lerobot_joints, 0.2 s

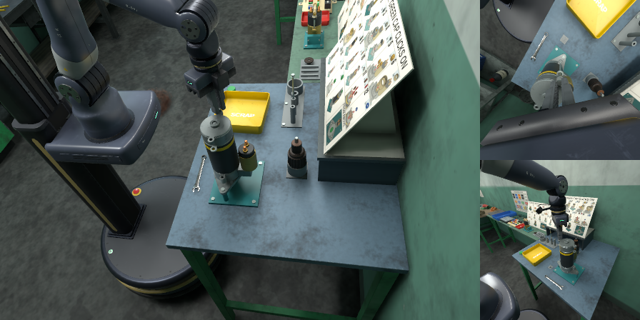R joints 9 22 89 -1 69 -154, 465 -69 256, -1 -1 -100, 58 81 -1, 10. Torso joints 529. Base. Camera 705 -664 793, -22 61 -76, 97 18 -14
{"j1.pos": 9.3, "j2.pos": 22.4, "j3.pos": 89.4, "j4.pos": -0.8, "j5.pos": 68.7, "j6.pos": -153.5, "grip.pos": 9, "t1.pos": 529.2, "forward.pos": 0.0, "left.pos": 0.0, "turn_left.pos": 0.0}

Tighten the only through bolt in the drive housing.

{"j1.pos": 9.2, "j2.pos": 22.5, "j3.pos": 89.1, "j4.pos": -0.7, "j5.pos": 68.9, "j6.pos": -146.9, "grip.pos": 0, "t1.pos": 529.3, "forward.pos": 0.0, "left.pos": 0.1, "turn_left.pos": 0.0}
